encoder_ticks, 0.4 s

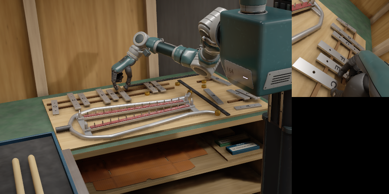R joints -30 46 69 72 78 -78 -57, 222 -697 48, 7 0 -100, 100 -5 7, 15, tips 15 25 124, 15 68 125, 6 44 75, -10 40 66, -21 39 59. Torso joints 709. Base. Camera 783 994 692, -34 -86 -37, -92 39 -5
1708,2569,2833,2863,2939,1165,1400,15,15,25,124,15,68,125,6,44,75,-10,40,66,-21,39,59,709,0,0,2048

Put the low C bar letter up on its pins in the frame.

1718,2555,2820,2852,2935,1183,1378,15,15,26,124,15,68,125,6,44,74,-10,41,66,-21,39,60,709,0,0,2048
